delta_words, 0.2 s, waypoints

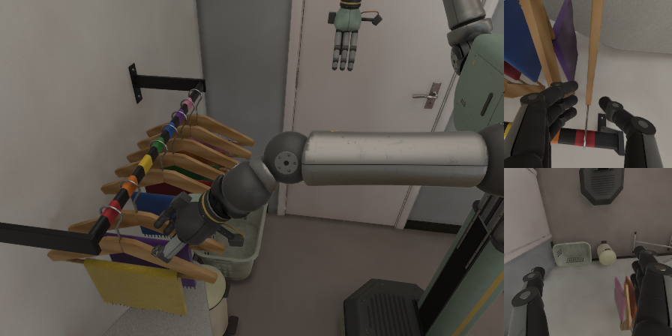R 288 339 1036, 0 100 0, -16 0 -99, 126, tips 0 -75 145, 23 74 147, 0 74 147, -23 74 147. L -166 479 406, -68 71 17, -20 4 -98, 31, tips 0 26 145, 23 -23 146, 0 -23 146, -23 -24 147. Base. Camera 1729, 0 60 80, 100 0 0

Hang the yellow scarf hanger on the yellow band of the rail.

R right 1 L up 1 tipaway 0 close 1t500500500i500500500m500500500r500500500 B500500500
